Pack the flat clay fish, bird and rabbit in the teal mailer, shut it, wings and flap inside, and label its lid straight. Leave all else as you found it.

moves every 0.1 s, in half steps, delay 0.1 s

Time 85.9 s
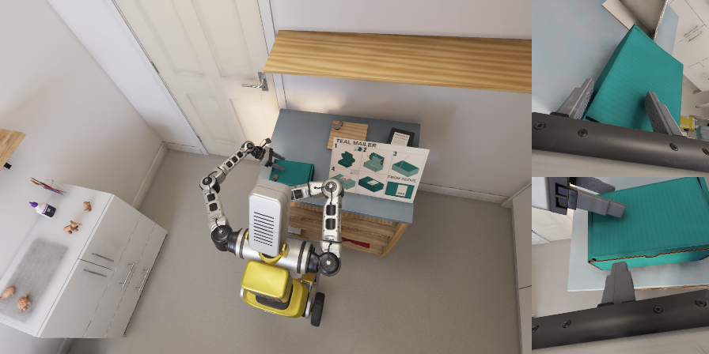C561 R453851424509574567599500487000e519796388 L462859459580557480498470405073e375818413

R494486469 L497508500514510497500
R495490479 L499506501507506498497
R497494489 L500504500504502501500
hold
hold
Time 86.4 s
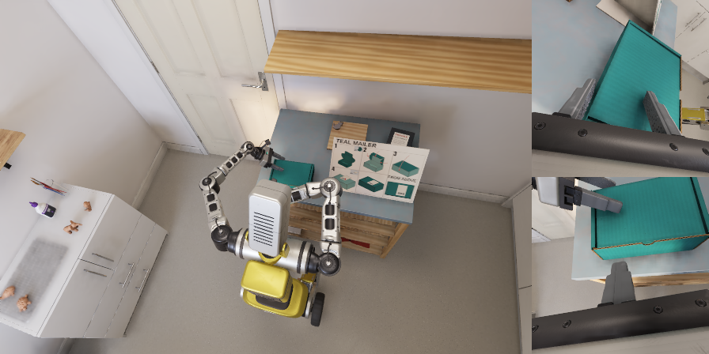C561 R452849418509574567599500487000e518794388 L461859459580557480493476403070e375819412

hold
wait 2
R511494500500498500500
R528484497499498499510
R554470496497496497508
R575460494497494497508 L499504501500500500504
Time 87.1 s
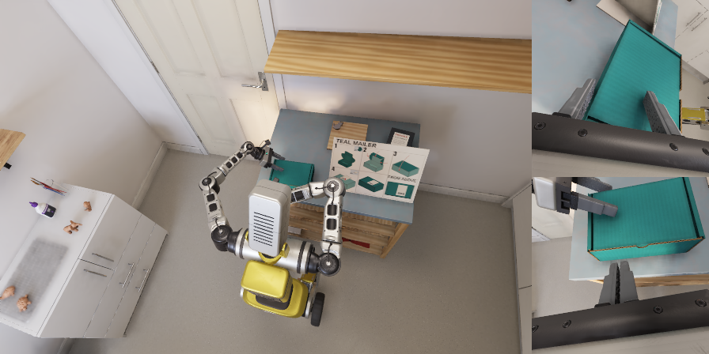C561 R458845418509575566599499489006e524792387 L461860459580557480493476403070e375819412

R586454494497492497500 L493496504496496502500
R589452494497492497508 L486484506492492503508e492482500
R589450496500492497500 L469464509486484506500
R589450496500492500506 L455448510482476510492
R589452499501490501500e599490423 L443436499489468514500
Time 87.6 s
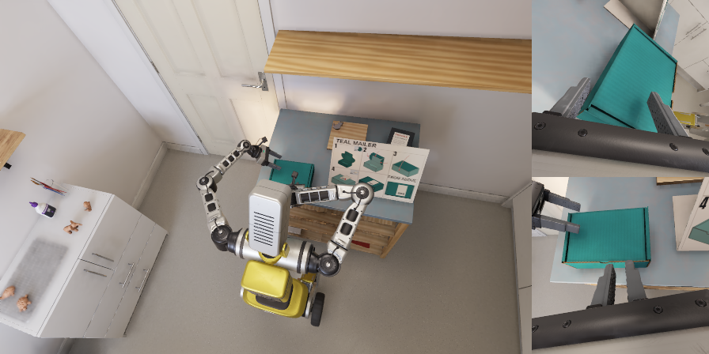C561 R482832416504575566600497497022e552786373 L455853461579559484506466406078e370814411

R589452499503488503505e596498411 L436430483502464518486
R589450499506488503500e588508405 L429430473512462520500
R589450502507488504506e580516399 L426432468516462521489
R589452505509486505500 L427432464519462521500
R589452505509486505506 L428432462520462519490
